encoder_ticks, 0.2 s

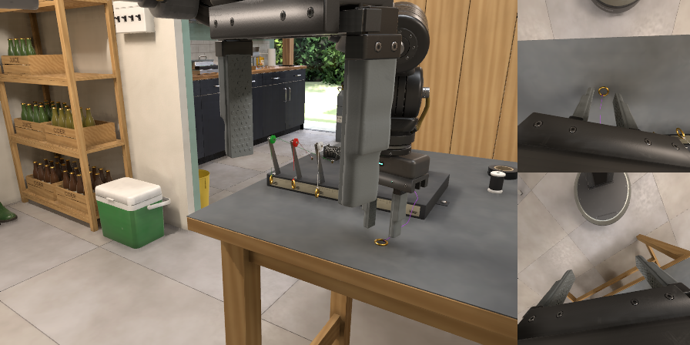R joints 151 -5 -129 137 -20 19 -139, 311 -61 1091, 0 0 -100, 0 100 0, 110. L joints 91 1 -116 51 -69 17 149, 641 115 886, 0 0 -100, -10 99 0, 36. Torso joints 762. Base. Camera 159 -255 1159, 53 79 -30, 83 -56 -2
3770,1994,576,3607,1819,2270,468,110,3079,2062,725,2627,1258,2236,3738,36,762,0,0,2048

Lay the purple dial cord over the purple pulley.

3770,1995,575,3606,1818,2270,467,110,3066,2059,721,2615,1266,2233,3733,36,762,0,0,2048
